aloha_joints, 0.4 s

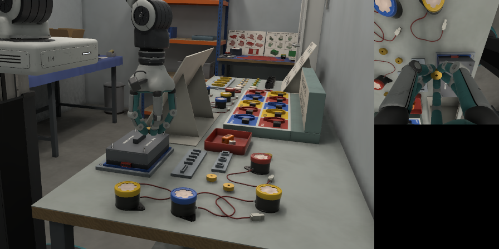R joints 17 26 123 0 30 -142, 474 -124 920, 1 -1 -100, -58 81 -1, 19, tips 0 -18 145, 16 -6 146, 10 14 146, -10 14 146, -17 -6 146. Torso joints 734. Base. Camera 758 -904 1168, -24 93 -28, 97 26 4
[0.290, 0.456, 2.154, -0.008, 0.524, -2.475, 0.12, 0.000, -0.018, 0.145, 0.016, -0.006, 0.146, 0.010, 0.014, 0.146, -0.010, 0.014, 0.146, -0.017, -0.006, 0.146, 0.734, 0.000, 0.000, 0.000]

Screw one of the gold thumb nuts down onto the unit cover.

[0.286, 0.437, 2.214, -0.002, 0.488, -2.640, 0.03, 0.000, -0.010, 0.141, 0.003, 0.000, 0.138, 0.002, 0.003, 0.139, -0.002, 0.003, 0.139, -0.004, 0.000, 0.138, 0.734, 0.000, 0.000, 0.000]
